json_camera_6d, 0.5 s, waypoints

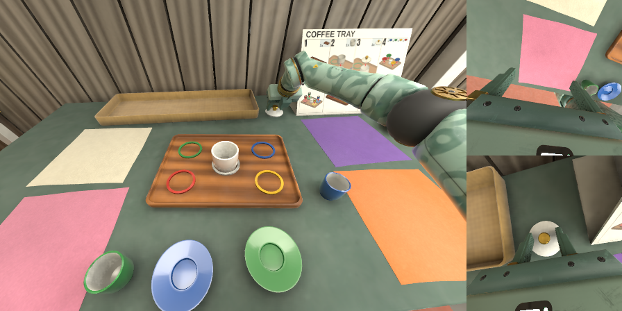R 173 -200 642, -5 19 98, 99 -8 7, 44. L -417 54 184, 0 70 72, 99 -7 7, 110. Base. Head -6 46. Camera 352, 0 -70 -72
{"right": {"position": [0.173, -0.200, 0.642], "rotation": [-0.087, -0.979, 0.184, 0.995, -0.076, 0.065], "gripper": 0.044}, "left": {"position": [-0.417, 0.054, 0.184], "rotation": [-0.100, -0.715, 0.692, 0.995, -0.071, 0.070], "gripper": 0.110}, "base": [0.000, 0.000, 0.000], "head": [-0.099, 0.801]}

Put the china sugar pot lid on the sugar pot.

{"right": {"position": [0.173, -0.201, 0.642], "rotation": [-0.089, -0.979, 0.184, 0.995, -0.078, 0.064], "gripper": 0.034}, "left": {"position": [-0.417, 0.054, 0.184], "rotation": [-0.100, -0.715, 0.692, 0.995, -0.072, 0.070], "gripper": 0.110}, "base": [0.000, 0.000, 0.000], "head": [-0.098, 0.801]}
